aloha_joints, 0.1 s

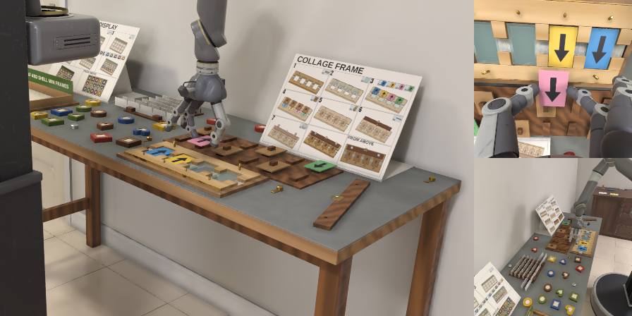R joints 41 59 32 111 -74 34 -49, 527 -111 69, 1 0 -100, 19 98 0, 51, tips 0 -38 176, 30 113 167, 0 36 178, -30 110 168. Torso joints 923. Base. Camera -802 -980 539, 82 47 -32, 51 -86 6
[0.718, 1.033, 0.557, 1.945, -1.299, 0.599, -0.858, 0.33, 0.000, -0.038, 0.176, 0.030, 0.113, 0.167, 0.000, 0.036, 0.178, -0.030, 0.110, 0.168, 0.923, 0.000, 0.000, 0.000]

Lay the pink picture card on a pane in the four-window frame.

[0.786, 0.984, 0.499, 2.063, -1.355, 0.502, -0.806, 0.24, 0.000, -0.035, 0.175, 0.030, 0.112, 0.167, 0.000, 0.031, 0.177, -0.030, 0.110, 0.168, 0.923, 0.000, 0.000, 0.000]
